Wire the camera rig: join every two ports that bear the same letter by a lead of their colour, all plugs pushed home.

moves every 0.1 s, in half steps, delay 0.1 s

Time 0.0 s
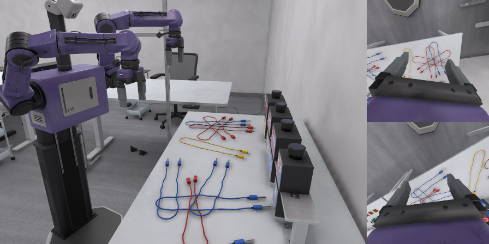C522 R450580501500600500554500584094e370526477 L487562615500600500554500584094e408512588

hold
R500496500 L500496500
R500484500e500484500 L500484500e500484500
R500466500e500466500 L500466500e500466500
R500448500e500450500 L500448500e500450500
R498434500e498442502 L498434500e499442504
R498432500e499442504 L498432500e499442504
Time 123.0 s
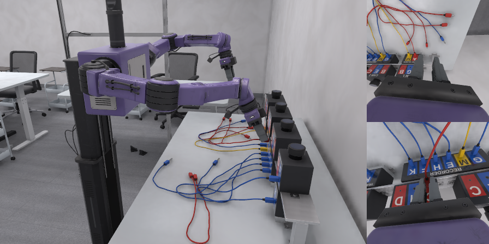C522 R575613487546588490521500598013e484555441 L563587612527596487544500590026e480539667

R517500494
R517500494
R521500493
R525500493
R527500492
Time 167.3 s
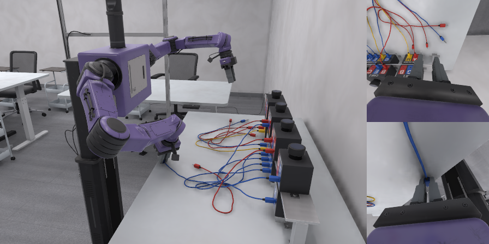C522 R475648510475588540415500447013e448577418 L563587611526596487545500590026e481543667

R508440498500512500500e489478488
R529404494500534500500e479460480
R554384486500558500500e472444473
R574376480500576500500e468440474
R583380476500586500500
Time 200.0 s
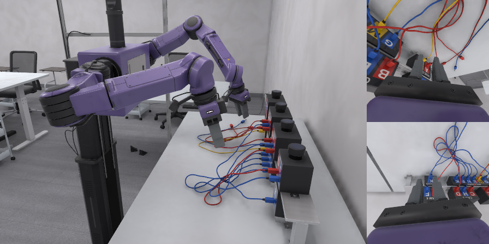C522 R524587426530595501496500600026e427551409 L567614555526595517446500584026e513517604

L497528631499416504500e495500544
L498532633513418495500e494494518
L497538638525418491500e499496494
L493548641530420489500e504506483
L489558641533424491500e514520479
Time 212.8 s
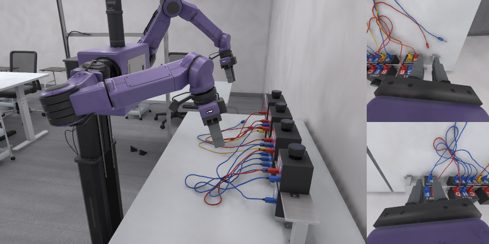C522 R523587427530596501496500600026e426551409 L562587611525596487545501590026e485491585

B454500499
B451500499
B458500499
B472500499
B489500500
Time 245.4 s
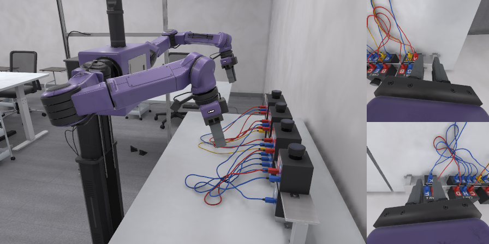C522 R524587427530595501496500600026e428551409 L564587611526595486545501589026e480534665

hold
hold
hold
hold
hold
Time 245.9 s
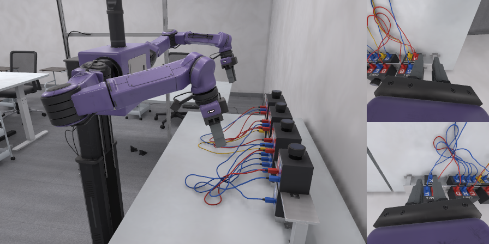C522 R524587427530595501496500600026e428551409 L564587611526595486545501589026e480534665

done
